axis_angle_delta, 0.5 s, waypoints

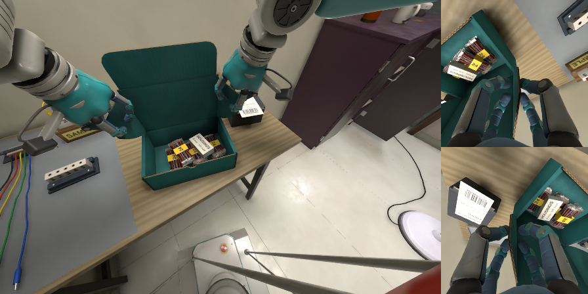R 439 -144 173, 35 12 -93, 17 97 18, 21, tips 0 -17 123, 18 0 123, 0 18 123, -15 0 123. L 438 121 172, 34 -10 -93, -22 96 -18, 21, tips 0 17 123, 17 0 123, 0 -18 123, -17 0 123. Base. Head -17 53. Camera 146 -22 398, 57 -18 -80, -30 -95 0

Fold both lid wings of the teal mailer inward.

right position: -0.6 1.4 -0.1; rotation: 0.19 -0.01 -0.98 19.2; gripper: 1.5; thumb: 0.0 -0.1 0.0; index: -0.7 0.0 0.0; middle: 0.0 -0.8 0.0; ring: 0.4 0.0 0.0
left position: -0.5 -1.3 0.0; rotation: -0.17 -0.03 0.98 18.3; gripper: 1.4; thumb: 0.0 0.0 0.0; index: -0.9 0.0 -0.1; middle: 0.0 0.7 0.0; ring: 0.7 0.0 0.0
base: 0.0 0.0 0.0
